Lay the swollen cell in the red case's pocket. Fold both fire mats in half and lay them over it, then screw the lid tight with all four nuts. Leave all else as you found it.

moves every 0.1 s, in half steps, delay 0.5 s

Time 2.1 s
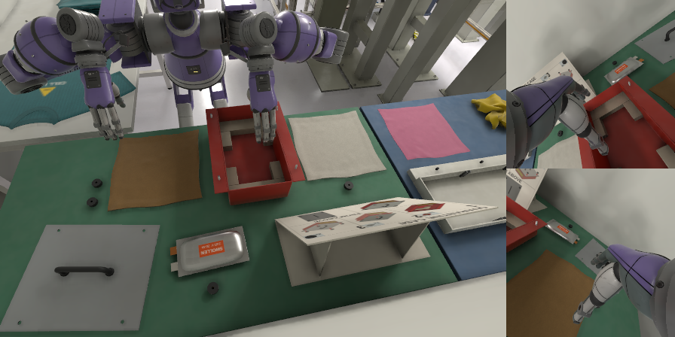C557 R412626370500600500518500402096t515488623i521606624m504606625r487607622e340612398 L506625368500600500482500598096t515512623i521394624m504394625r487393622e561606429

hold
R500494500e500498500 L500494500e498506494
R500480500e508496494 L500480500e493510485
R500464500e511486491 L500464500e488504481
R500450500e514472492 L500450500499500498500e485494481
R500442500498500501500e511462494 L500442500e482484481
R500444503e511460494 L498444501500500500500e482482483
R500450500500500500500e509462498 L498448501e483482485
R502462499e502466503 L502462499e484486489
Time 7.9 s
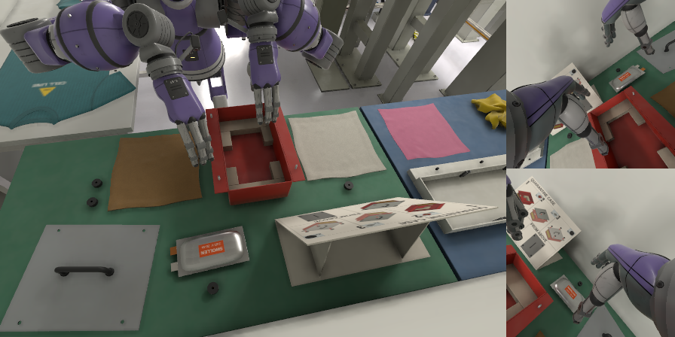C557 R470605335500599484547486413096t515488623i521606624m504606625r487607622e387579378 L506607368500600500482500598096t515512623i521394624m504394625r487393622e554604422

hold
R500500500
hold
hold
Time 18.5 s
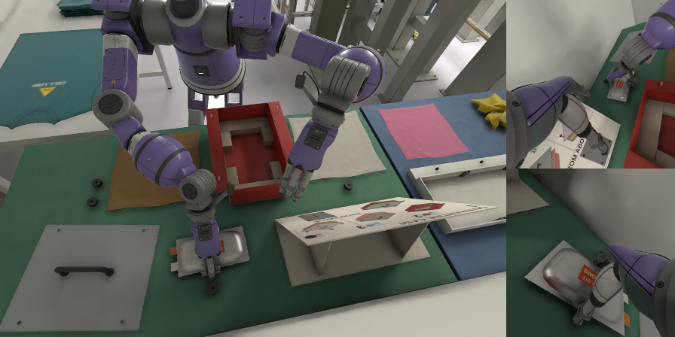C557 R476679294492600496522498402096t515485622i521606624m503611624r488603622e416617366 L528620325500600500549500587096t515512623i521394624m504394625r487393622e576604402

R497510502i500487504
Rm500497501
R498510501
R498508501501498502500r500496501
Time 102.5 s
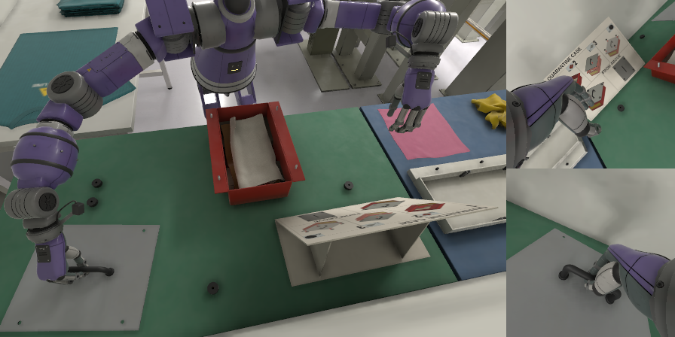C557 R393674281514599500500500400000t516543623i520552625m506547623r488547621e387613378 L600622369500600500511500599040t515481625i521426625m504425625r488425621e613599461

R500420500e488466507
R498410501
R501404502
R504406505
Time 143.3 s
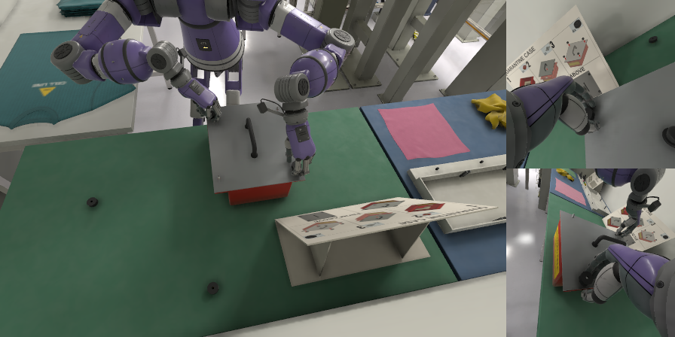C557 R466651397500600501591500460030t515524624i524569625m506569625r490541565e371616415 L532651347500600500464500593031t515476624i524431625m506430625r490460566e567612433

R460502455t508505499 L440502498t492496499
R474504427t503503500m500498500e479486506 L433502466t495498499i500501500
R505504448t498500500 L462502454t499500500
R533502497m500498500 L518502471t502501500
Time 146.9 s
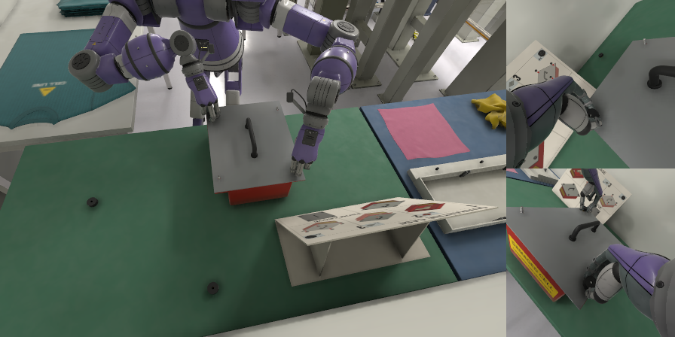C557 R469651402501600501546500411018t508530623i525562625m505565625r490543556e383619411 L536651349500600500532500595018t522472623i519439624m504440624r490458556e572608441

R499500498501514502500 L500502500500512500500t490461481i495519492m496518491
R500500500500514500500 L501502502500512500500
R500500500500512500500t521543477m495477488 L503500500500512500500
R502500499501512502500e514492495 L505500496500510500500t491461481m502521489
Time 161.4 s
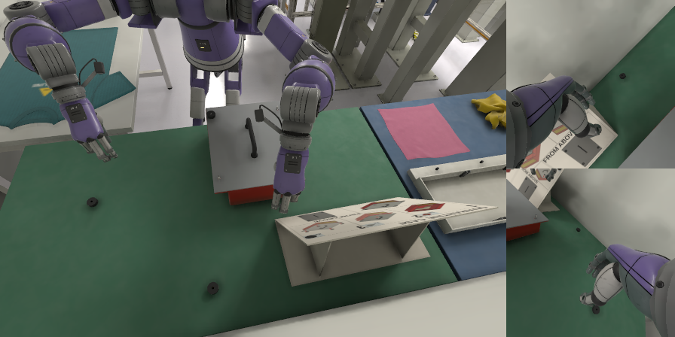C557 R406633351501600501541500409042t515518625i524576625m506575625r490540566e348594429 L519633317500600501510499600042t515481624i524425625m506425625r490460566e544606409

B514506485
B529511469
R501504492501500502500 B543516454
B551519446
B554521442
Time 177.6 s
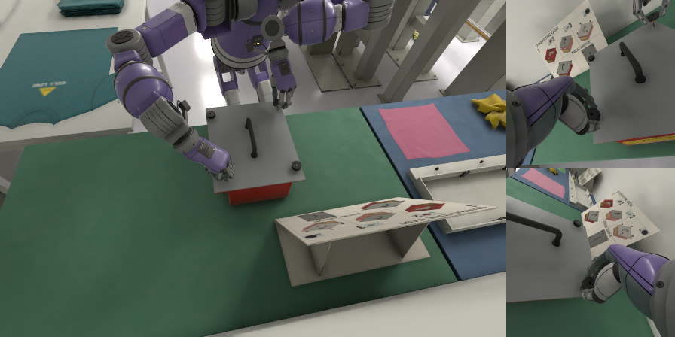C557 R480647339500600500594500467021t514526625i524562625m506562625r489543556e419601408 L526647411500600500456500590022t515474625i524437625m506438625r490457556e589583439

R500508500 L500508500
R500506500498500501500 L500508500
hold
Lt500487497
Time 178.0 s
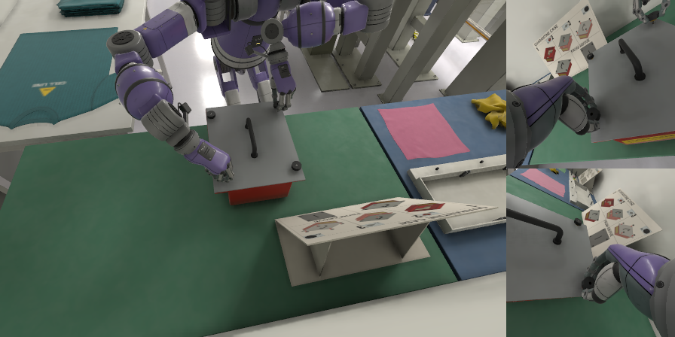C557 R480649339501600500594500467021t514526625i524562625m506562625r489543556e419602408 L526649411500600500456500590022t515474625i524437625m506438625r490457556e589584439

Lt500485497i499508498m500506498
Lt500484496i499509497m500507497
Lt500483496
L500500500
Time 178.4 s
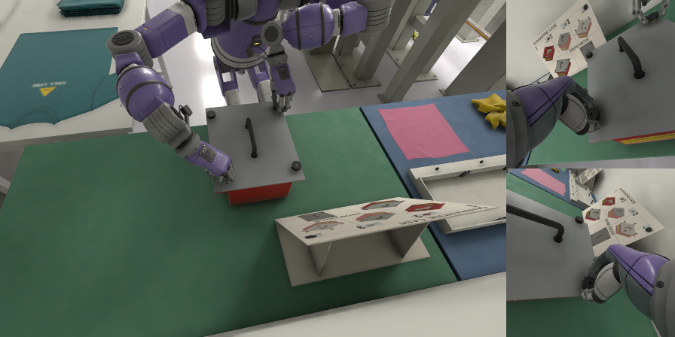C557 R480650340500600500594500467021t514526625i524562625m506562625r489543556e419602408 L526651411500600500456500590022t515474625i523437625m506439625r490457556e588584439

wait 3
R497504500t502510498i499494498m500496499 L500502500t500490498i499506499m500504499
Rt500502500i500499500m500499500 L500504500t500498500i500501500m500501500
R497506500t500499500i500501500m500501500 L500506500t500501500i500499500m500499500
Rt500499500i500501500m500501500 Lt500501500i500498500m500498500
R497506500503498500500t500498500i500502500m500502500 Lt500502500i500498500m500498500
R498504504t500497500i500502500m500502500 L500504503t500502500i500498500m500497500
R497504525t500497500i500503500m500504500 L515504519t500504500i500497500m500497500
R491504537t500499500i500503500 L522504531i500498500
R479504496i500503500m500502499 L483502511t499505500
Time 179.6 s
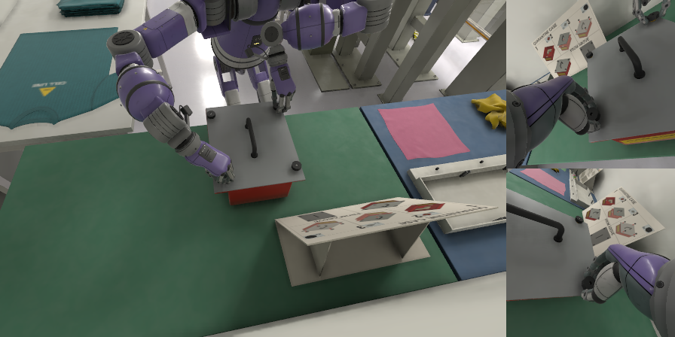C557 R480651339500600500594500467025t514524625i525564626m506564625r489543556e419602408 L526651411500600500456500590025t514476625i524436625m506437625r490457556e588585439

R474504447i500501500m501496499 L441504480t499504500i499503499e438506472
R496506442m500494498 L454504460i499506499e457502480
R524504476i499495499m500496499 L496504462t500499500e501496502
R538502526i499496499 L543502490t502494499i500499500m501500499r500503510
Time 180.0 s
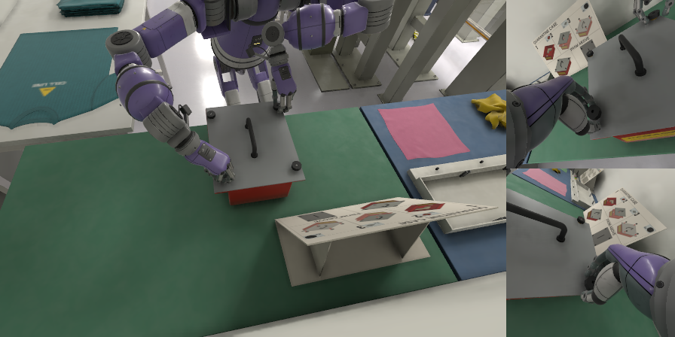C557 R479651342501600500595499467033t514521625i525567626m505572626r489543556e416602410 L528651414500600500456500590031t515478625i525429626m506434625r490457556e590585440

R532502554 L563502517t502486498i500501500m500501499r500503509
R501504557t501501500i500502501m500502501r500499502 L542502541t499494499i500498500m500498500r500501506
R475502537500500500500t504504500i500504501m500502501 L510502543t495492500r500500503
R461502479t504505499r500499502 L459502512
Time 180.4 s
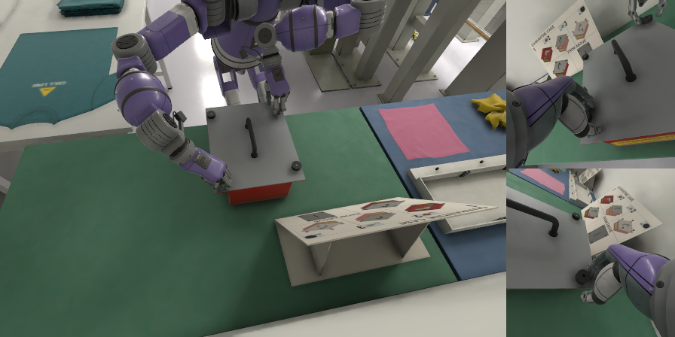C557 R478651335501600501595500468030t514522625i524566625m506568624r489543556e422603405 L522651409500600501456500590035t513483625i523433625m506433625r490457556e584585437

R465504431i500502500 L426502474i501499501e426502466
R494506434t500501500i500500499m499495499 L450502455t500502500
R526504475t499499500i499497499 L499504460i501503500
R538502526 L545504490t501502500i500501500
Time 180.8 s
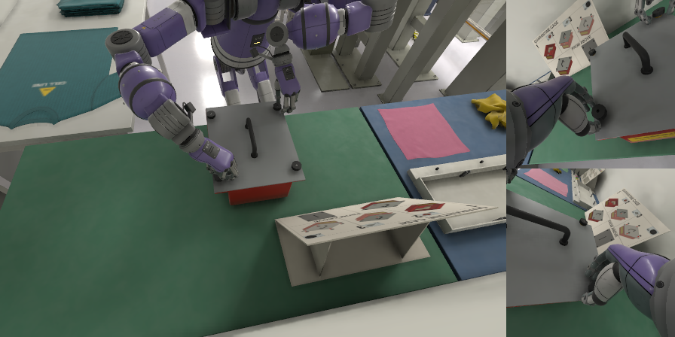C557 R481651344500600500595500468033t512519625i524567625m506568625r489543557e417602409 L530651414500600500456500590028t516475624i523432625m506432625r490460564e592585441

R532502554i500500501 L560502519i500499500
R501502557 L545502541
R477502538t505504500m500501500 L513502543t493494499i500499500
R462504481t504508500i500498500m500499500r501498507 L460502511t496496499e458500479
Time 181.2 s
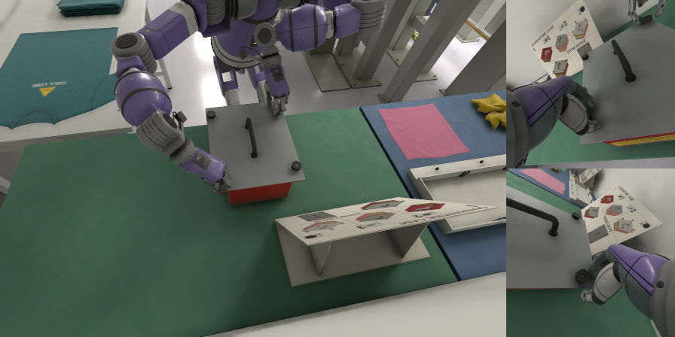C557 R478651335501600501595500468030t515523624i524569625m506567624r489542558e422602406 L521651409500600500456500590029t514475624i524432625m506430625r490460566e583585437

R465504431t501503500i499500500m501501500r501499506e537504469 L426502474t497498500e425500465
R491504433t500501500i500501500r500499506 L447502455t499499500
R523504474m500499500 L498502461t501501501
R538504526 L545502490t502501500
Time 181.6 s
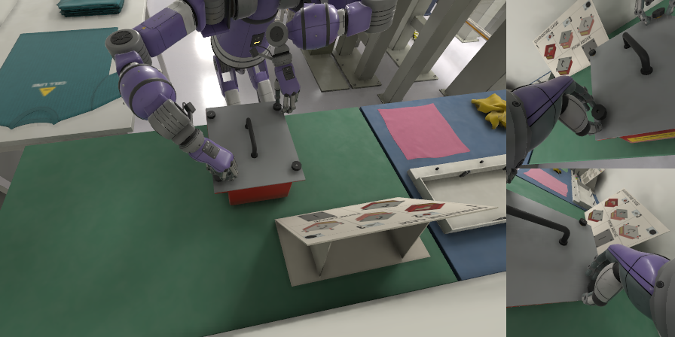C557 R480651344500600500595500468032t514521624i524569626m506568625r489542558e416602411 L530651415499600500456500590030t516476624i524431625m506431625r490460566e592585441

R533502555i500502500 L562502518t502500500
R503502559 L545504538
R478502537t506505500 L513502543t494493499e506494505
R462502481t506506499i500501500m500501500 L460502513t497495499e458500479
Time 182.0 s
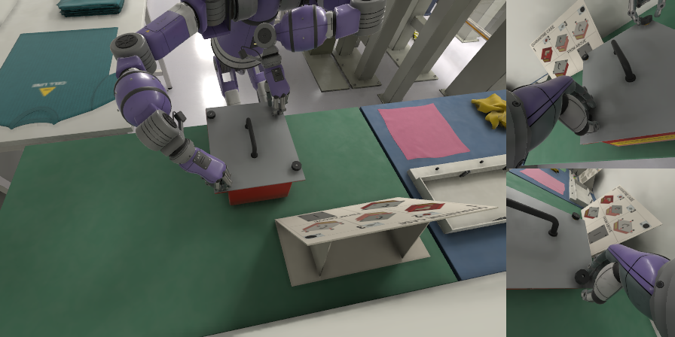C557 R478651335501600501595500468029t515525624i524568625m507569625r490540565e422602406 L521651409500600500456500590029t513475624i524431625m506430625r490460566e583585437

R465504431t504504499e538504468 L426502476t497498499e424504468
R494504436t500501500e546498464 L450502455t499499500
R525504473t498499500i499497500m499497500 L499504460t500501501
R541502527i500497500 L545502490t501502501
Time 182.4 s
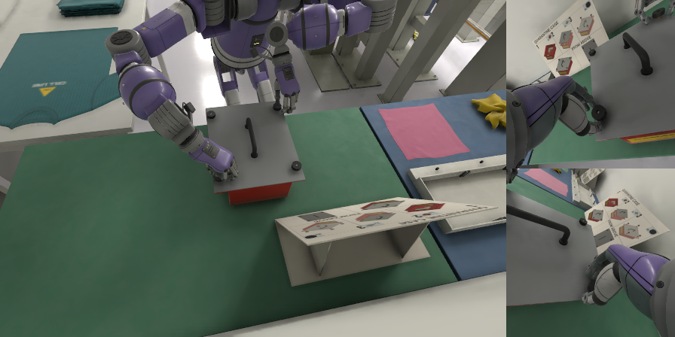C557 R480651344500600500595500468032t513522625i524569625m506569625r490540566e416602411 L530651414500600500456500590030t516475624i524431625m506431625r490460566e592585441

R533502555t499499500 L562502521i500499500
R503502559i500501501m500501501 L545502538
R478502537t505505500 L513504543t493494499
R464504480t505506500 L460502511t496496499e456500479
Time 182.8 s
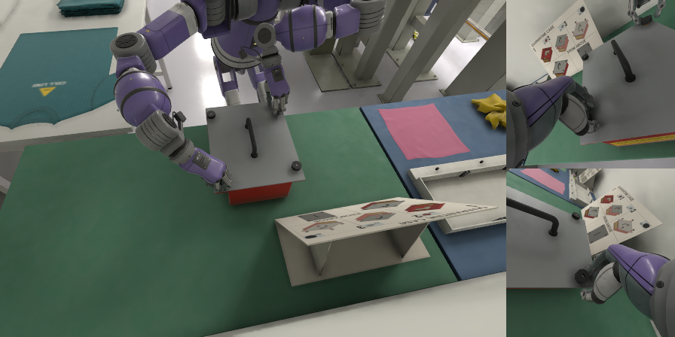C557 R478651335501600501595500468029t516525624i524569625m506569625r490540566e421602406 L521651409500600500456500590028t514474624i524432625m506430625r490460566e583585437

R466504430t502502500e538504468 L426502474e426500469
R494506436t500500501 L450502455
R525504473t499499500m500498500 L499502460i500503500
R539504528i500499499 L545502490t502501500
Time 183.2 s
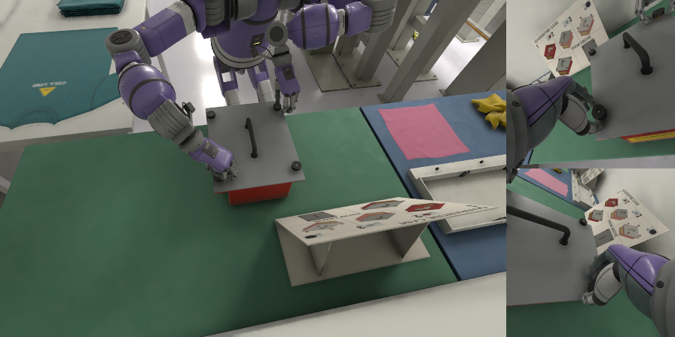C557 R481651344500600500595500468032t513522624i524569626m506569625r490540566e417602409 L530651413500600500456500590031t516477625i524431625m506431625r490460566e592585441

R533502555m500502500 L560502519t502501500
R503504559m500502500 L546502540
R479502539t505505500i500501500 L515502542t494494499i500499500e509496505
R462502481t505507499i500501500e498498501 L460502511t497496499e456498479
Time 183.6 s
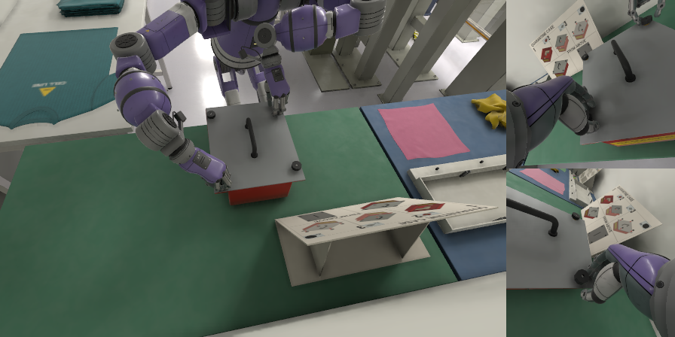C557 R478651335501600501595499468028t516525625i524568626m506568625r490540566e422602406 L521651409500600500456500590029t513475624i524431625m506430625r490460566e583585437

R465502431t504505499 L425502475t498497500e426502466
R494504434t500501500 L450504455t500499500
R526506475t499499501i499496500 L501504462t501501501i500503500
R539502528 L547502492
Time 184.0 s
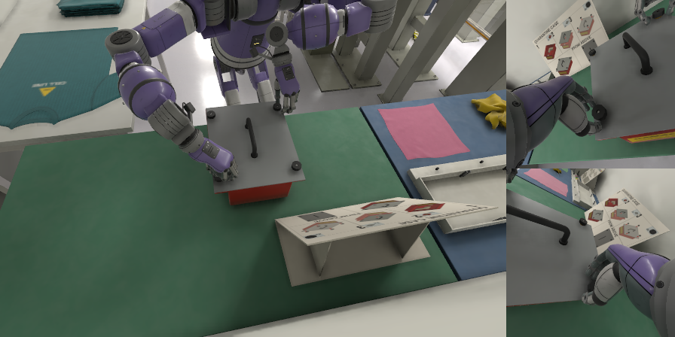C557 R480651344500600500595500468033t513522625i524569625m506570625r490540566e416602411 L530651414500600500456500590031t515476624i524431625m506431625r490460566e592585441

R533502555 L562502518
R503502559 L543502540
R479502539t505505499 L513504543t493494499e508498504
R465504481t505506498 L461504512t495496499e458500479
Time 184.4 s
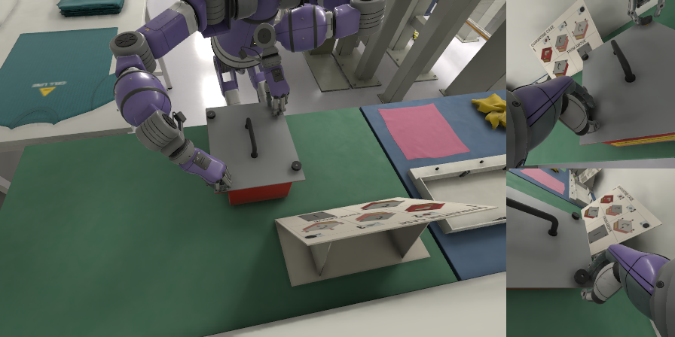C557 R478651335501600501595500468028t516525624i523568625m506568624r490540566e422601405 L522651408500600500456500590028t515475624i523433625m506431625r490460566e584585437

R466504430t504504499 L426504474t496499499e427506465
R493504435t501500500m499496500e546500464 L450504455i501503499e453504478
R525504473t499499501 L498504461t501501500i501504499
R540502525 L545502490t502501501
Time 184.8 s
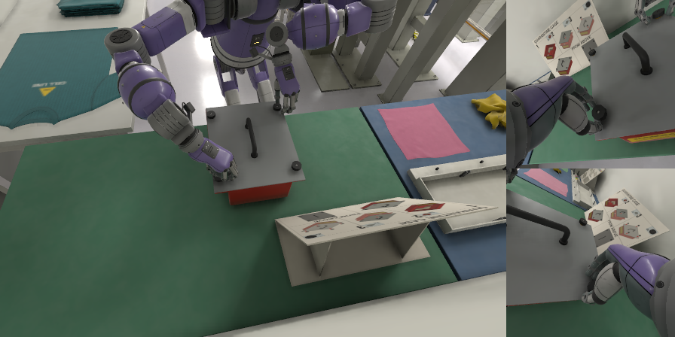C557 R480651344500600500595500468033t512521625i523569625m506570625r490540566e417601409 L530651414499600500456500590031t517476625i524431626m506431625r490460566e592585441

R531502557 L560502519t502501500
R501502560t502501500 L543502540t497498500i500499500
R479504539t505505499i501501500 L513502543t494494499
R464504480t505506499i501501500m501501500 L460502511t496496499e457496480
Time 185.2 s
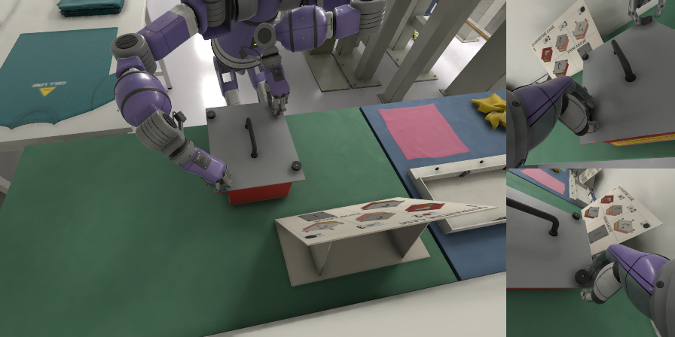C557 R479651335501600501595500468028t516525624i524569625m506568625r490540566e422602405 L522651408500600500456500590029t513475624i524432625m506430625r490460566e585585437

R466504430t504505499 L426502474
R493506435t500501500 L450502455t499500500i500503500
R526504475t499499500 L498502461t501501501i500503500
R538502526i499498500m499501501 L545502490
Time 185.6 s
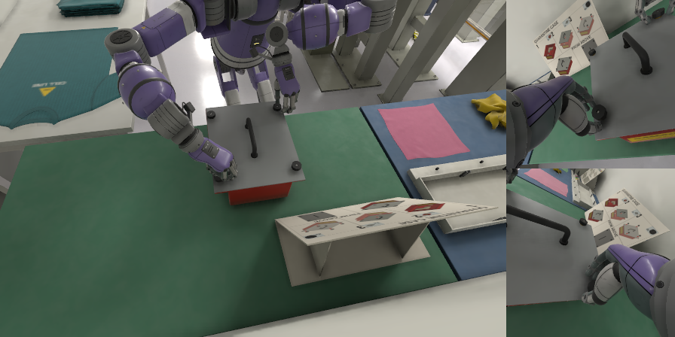C557 R480651344500600500595500468033t512521625i523569625m506568625r490540566e417602409 L530651414500600500456500590031t516477625i524431625m506431625r490460566e592585441

R536502553 L561502516t501500500
R520502545 L546502517
Rt505506500i500501500 Lt494494499
Rt505506500m500501500 L509502498t495493499
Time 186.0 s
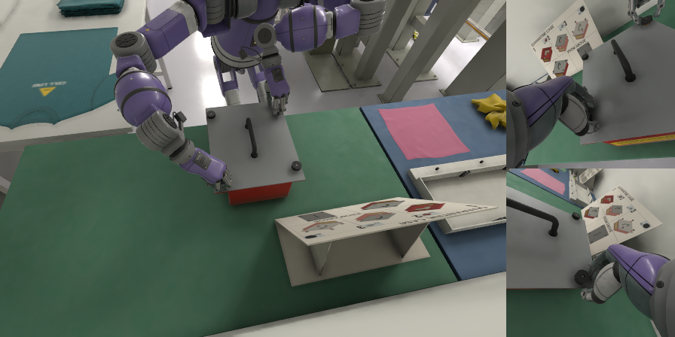C557 R478651335501600501595500468028t516526624i524569625m507568624r490540566e422602406 L521651409500600500456500590029t513475624i524432625m506430625r490460566e583585437

Rt503504500i500501500 Lt497494499i500499500
R498504501 L500502503t497495499
R485504514t501504500m501501500 L499502521
R468504517 L489502534t499498500
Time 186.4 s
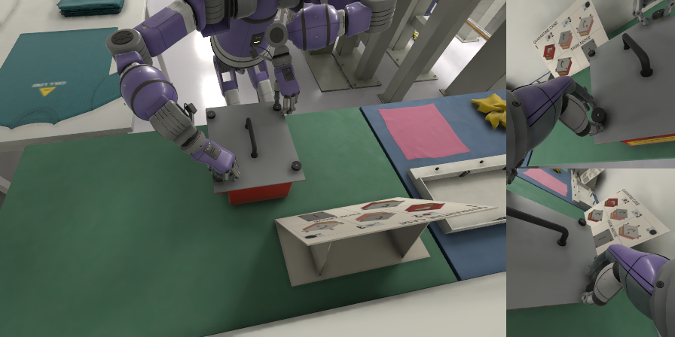C557 R483651343500600500595500468031t514522624i524568625m506569625r490540566e419601408 L530651411500600500456500590033t516479625i524431625m506431625r490460566e593585441

R457504477 L453502511t501501500
R462504431 L426502476t502502500i499501500
R494504434t499497500m499497500 L450502455t502503501e451498480
R525504473m499497500 L497502460i500505500e501492502
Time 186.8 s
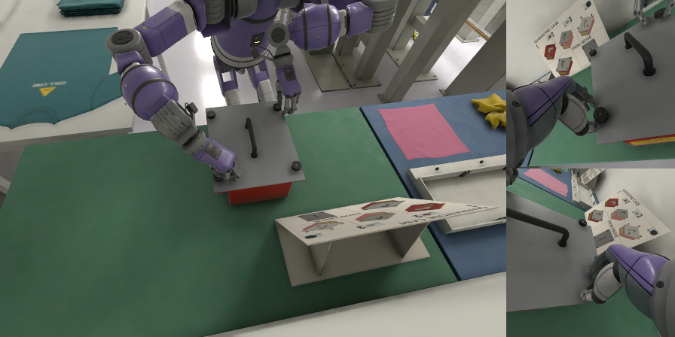C557 R482651343500600500595500468028t516526624i524569625m506570625r490540566e418601409 L531651412500600500456500590028t513473624i524430625m506431625r490460566e593585441

R538502526m499499501 L543502490
R530500555t499499500m500502501 L559502520
R503502559m500501501 L545502541t496498499i500499500
R479502539t507505500m500502501 L516504543i500499500
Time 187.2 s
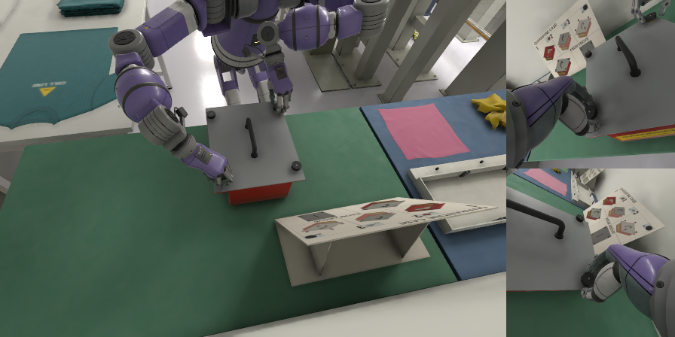C557 R477651336500600501595500468029t516527624i524572626m507571625r490540566e419602408 L522651412500600500456500590031t514474624i523429625m505427626r490460566e586587437

R467502480 L463504511t492496499
R466504430t504504499 L428502475i500499500e423502466
R493506435t500501500 L449502456t499500500
R523504474t499499500m499498500 L497504460t501501500i501503499
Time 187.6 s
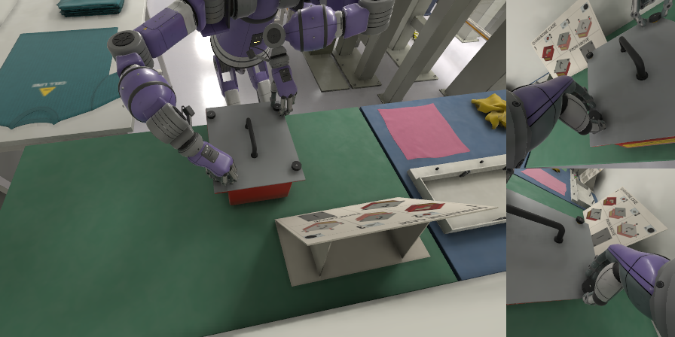C557 R481651343500600500595500468033t512520625i523569625m506568625r490540566e417601409 L529651412500600500456500590032t521478625i523432626m506431625r490460566e592586440

R538502526m500501501 L543502490i501501500
R534502550 L559502515t502500500i501500500
R506502534m500503501 L528502519i501500500
R486502501t506505500 L491502512t494494500
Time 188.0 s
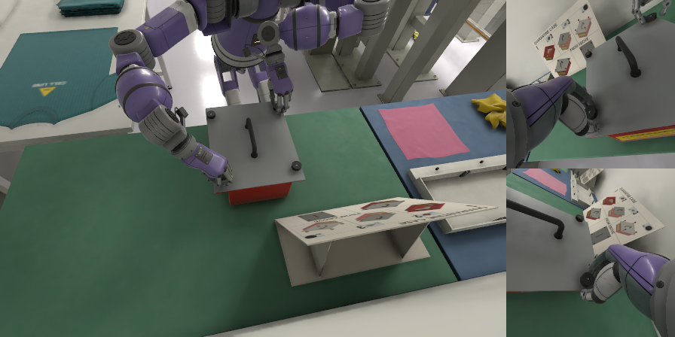C557 R477651336500600500595500468030t517526624i524571626m506569625r490540566e420602408 L522651411500600500456500590031t513475624i523430626m506427626r490460566e586586438

R483504488t505506500 L480502503t494493499i500499500
R491504492m501501500 Lt496496499
Rt500502499 Lt499497500
Li499500500
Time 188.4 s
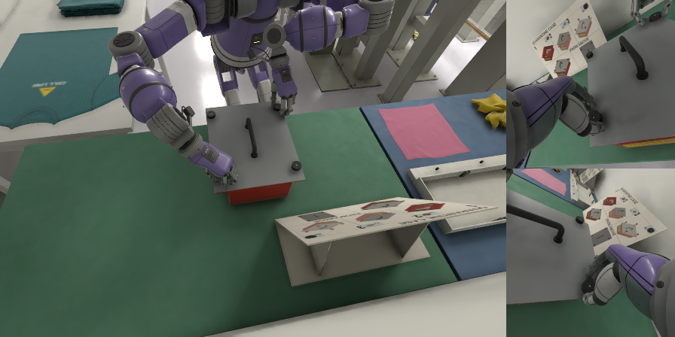C557 R482651341500600500595500468034t511519625i523569625m506568625r490540566e420602407 L528651410499600500456500590036t523482625i524432625m506431625r490460566e590586439

Rt498501500i500498500m500498500 Lt501500500i499502500m500502500
R499502498500502500500t499499500i500496500m500495500 Lt502501500i500504500m500504500
Rt499499500i500496500 L500502497499502498500t502502500m500504500
R497502500500504500500i500496500m500495500 L499502498499504498500i500504500m500504500
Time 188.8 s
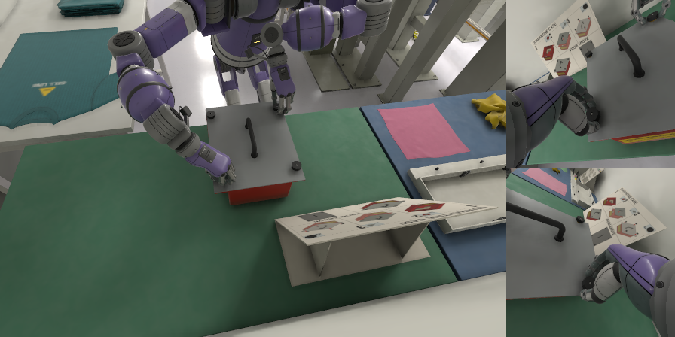C557 R480651340500600500595500468030t517525625i524569625m506570625r490540566e419602408 L526651411500600500456500590029t513475624i524431625m506431625r490460566e589587439

R499502498501504502500i500496500m500495500 L499502498500504500500i500504500m500504500
R499504498501504502500i500495500m500495500 L500502500500504500500i500504500m500504500
R499504498500506500500t500507499i499497499m499497499 L500502500500506500500i500499500m500504500
R496504501500514500500t502525493i498490496m499490495r500501498e488490507 L497502500500514500500m500505500e511490507
R496504501501524502500t504539484i497483493m499483491r500500497 L497502500500524500500t501491499i499505499m500503499
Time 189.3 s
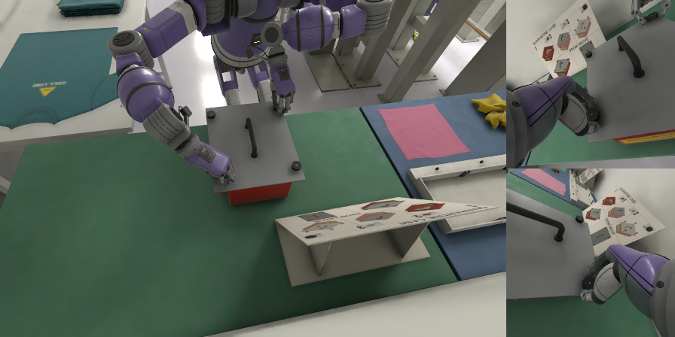C557 R480651339500600500594500467027t516524624i524566625m507566625r490540566e419602408 L526651411500600500457500590026t513476624i524435625m506435625r490460566e588587439

R499502498500530500500t506542481i497480492m499480490 L498502501500530500500t502474492i498514496m499510495r500500498
R499502498500532500500i497479491m498478489r500500497 L497502500500532500500t504461483i497520492m499517490r500500497
R499502498500534500500t507540481r500500497 L497502500500532500500t504459481i497522491m499519489r500500497
R498502497500534500500i497480492 L497502500501534502500i496524491m500519490r500500497
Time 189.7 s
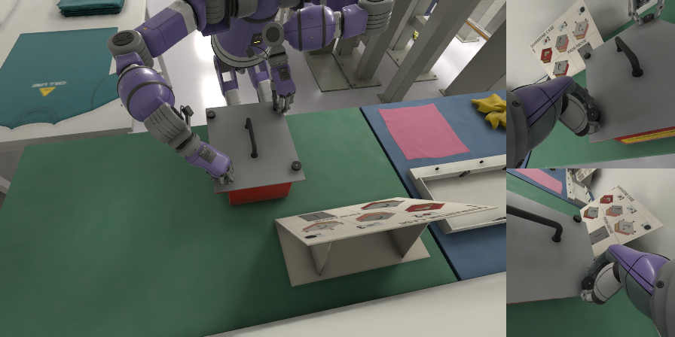C557 R480651339501600500593499463023t515525624i523563625m506563625r490540566e419602408 L526651411500600500461500592024t515476624i524436625m506438625r490460566e589586439

R498502497500532500500r500501497 L496502498501534502500i496525490r500500497
R498502497500532500500 L499502498502532499500t502460481m505514493r500500497e526492518
R498502497500532500500 L499502498502532499500t500460480r500500497
R498502497500534500500t511540481r500501498 L494502499500534500500
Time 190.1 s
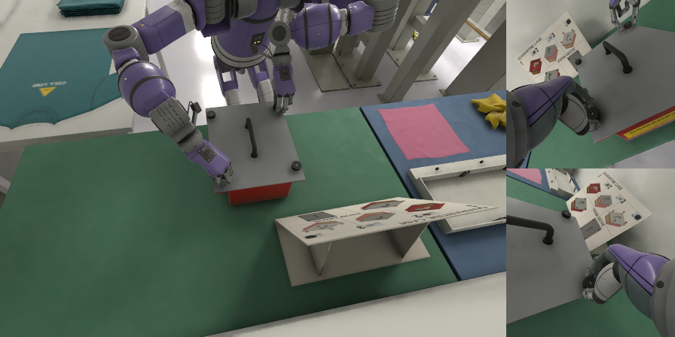C557 R480651340500600501583500445019t513528624i523561625m505563625r490540562e416600411 L526651411501600500480501598019t516472624i524437625m505441624r490460564e594585442

R498502497498532501500 L491502502501534502500t495459480m498513493r500499498
R495502496498532501500 L490502503501534502500
R495502496500534500500t514540480i496481492r500501499 L490502503501536502500
R495502496500532500500 L491502502500534500500t493459480r500499499e515494513
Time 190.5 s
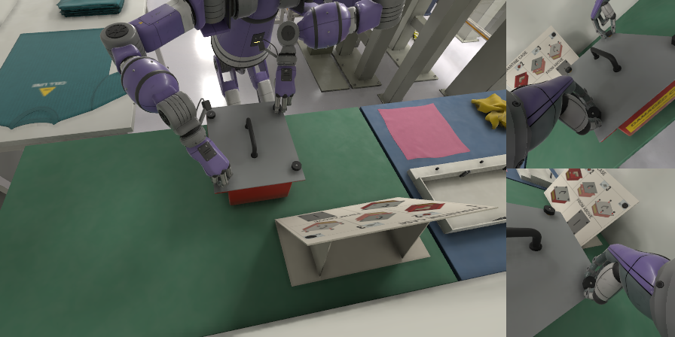C557 R480651340500600501569500427018t511528623i524561625m503562624r490541559e414600412 L527651411501600500502500600017t521472624i523436626m506444624r490460560e599584445

R495502496500524500500 L492502503500526500500e510492510
R495502496500518500500 L491502505503518500500t491459480m499511494r500499499
R495502496500514500500 L492502503503516500500
R496502498501512502500t516540480i496480491 L491502505500516500500
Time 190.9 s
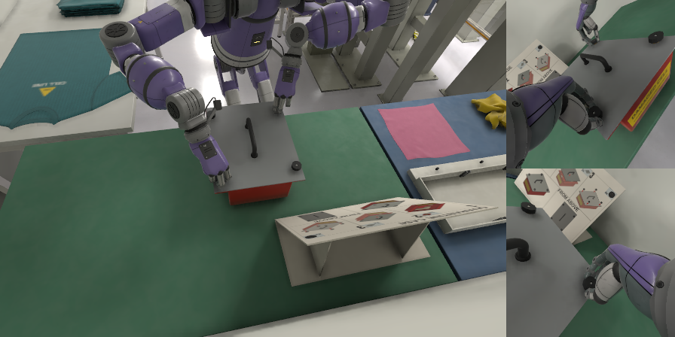C557 R480651340500600500551500414017t509529623i524560624m503562624r490542557e414599413 L527651411500600500524500597017t522472624i523436626m507444624r490459558e604584449

R495502496501512502500 L491502505500514500500t490459480r499499499
R496502498500514500500 L492502503501514502500
R499502498500512500500t515540480i491480490m502481490 L494502505503514500500t489459479
R500502500500512500500 L492502506502516499500
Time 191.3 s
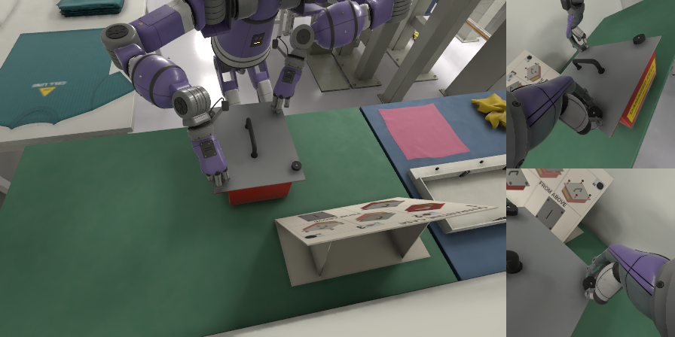C557 R480651340501600500537500407017t509529623i525560624m503562624r490543556e414600412 L527651411500600500538500592017t522472624i523436626m507444624r490458556e607583452

R499502498500512500500t516540479i491479489 L491502505500516500500
R499502498501512502500e505496496 L494502505501514502500
R499500498501512502500 L494502505503514500500
R496502498500514500500t518540479m505481490 L494502505502516499500
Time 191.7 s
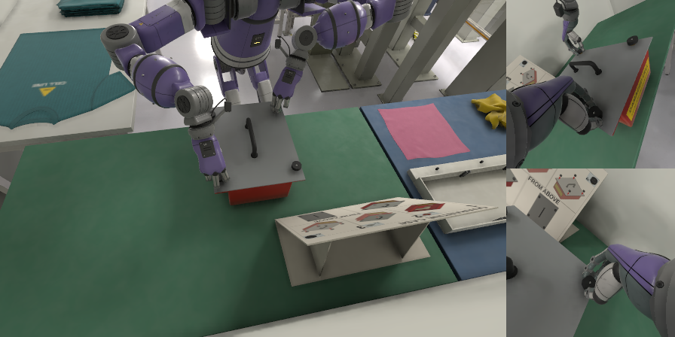C557 R479651340501600500530500405015t510529623i529558624m503560624r490543556e414600412 L527651411500600499545501589017t522472624i523436626m507444624r489457556e608583453

R496502498500514500500 L494502505500516500500
R497502500501512502500 L494502505501514502500
R500500500500500500500i492476488m497482491 L500500500500500500500m499510495
hold
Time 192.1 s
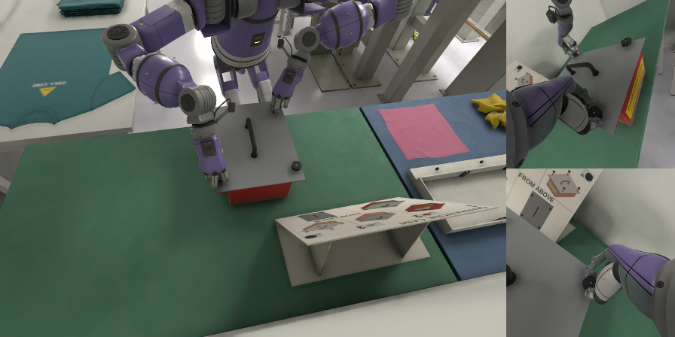C557 R480651340500600500523500403015t509529623i526559624m500559624r490543556e415600411 L527651411500600499552501586017t521472624i523436626m507444624r489457555e609582453

hold
Rt515541479
hold
hold
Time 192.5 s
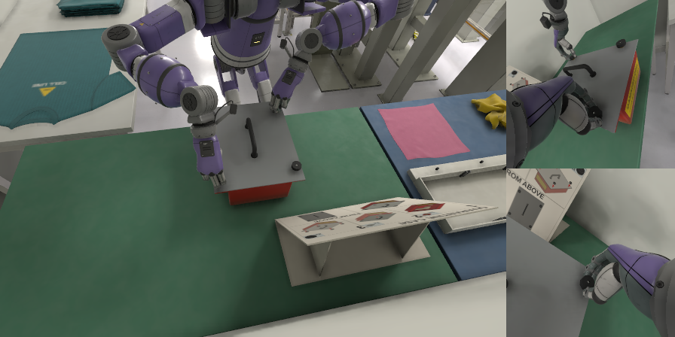C557 R478651339500600500517500401018t514528624i526562625m510560624r490543556e415600411 L527651410500600499556501583017t521472624i523436626m507444624r489457555e610582454

R504500502500510500500
R504500502500522500500
R504500502500530500500
R504500502502532499500t517541478i494475488
R504500502502532499500
R506500501500532500500
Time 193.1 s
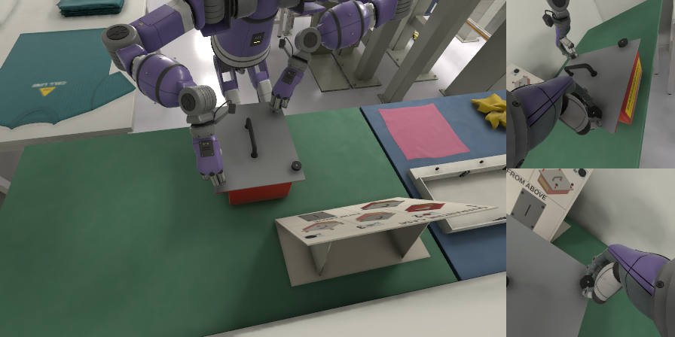C557 R478651339500600500518500402018t514528624i525562625m509561624r490543556e415600411 L527651410500600499555501584017t520472624i523436626m506444624r489457555e609582454

R506500501500524500500t518541478i491475488m495482491
hold
hold
R500500500500500500500
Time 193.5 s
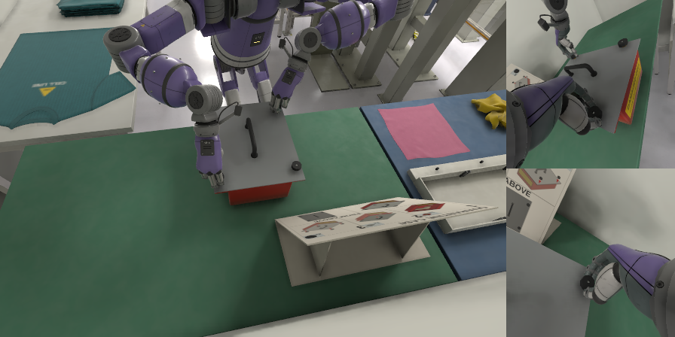C557 R478651339501600500501500400018t512529623i526562625m509561625r490543556e417600410 L527651410500600499555501584017t520472624i523436626m506444624r489457555e609582454

hold
hold
hold
hold
